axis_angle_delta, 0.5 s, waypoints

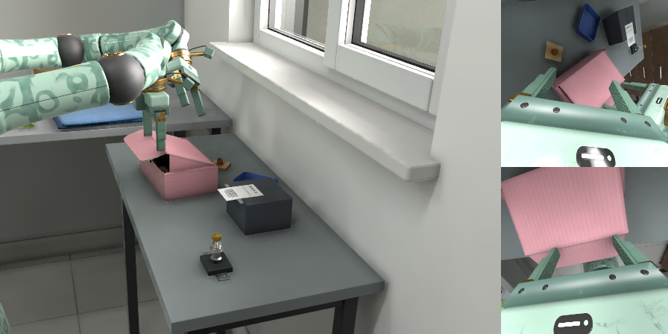R 537 83 890, 0 0 -100, 8 -100 0, 100. L 664 192 929, 10 -64 -76, -58 -66 48, 100. Base. Camera 286 -1179 1345, 34 86 -38, 93 -36 4

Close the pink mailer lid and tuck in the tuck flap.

right position: 0.0 0.0 0.0; rotation: -0.05 1.00 -0.04 0.1
left position: -2.7 -3.2 -6.7; rotation: -0.40 0.01 -0.92 3.8
base: 0.0 0.0 0.0
